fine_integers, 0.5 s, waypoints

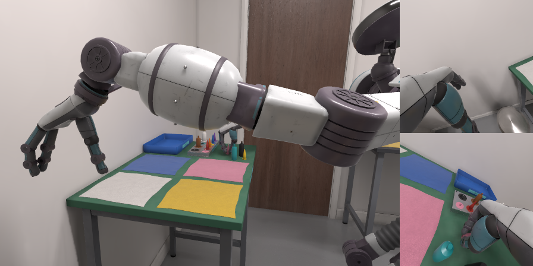R 729 -253 35, -1 0 -100, 94 -34 -1, 6, tips 22 43 153, 30 69 155, 6 69 155. L 954 610 216, 0 0 -100, -98 -20 0, 119, tips 21 13 152, 30 -130 154, 6 -130 154. Base. Camera 535 1078 413, 25 -95 -21, -97 -25 0
72917,-25348,3457,-25594,-18060,82,610,2165,4273,15345,3011,6908,15469,568,6938,15464,95441,60964,21567,24318,-19876,-47,11900,2139,1349,15195,2993,-12957,15361,577,-13008,15449,0,0,0

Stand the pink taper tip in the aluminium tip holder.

73341,-25235,11189,-25605,-18057,56,0,2177,4762,15230,2991,6615,15374,589,6677,15362,95432,60971,21574,24318,-19875,-45,11900,2136,1349,15195,2993,-12957,15361,577,-13008,15449,-6,-10,0
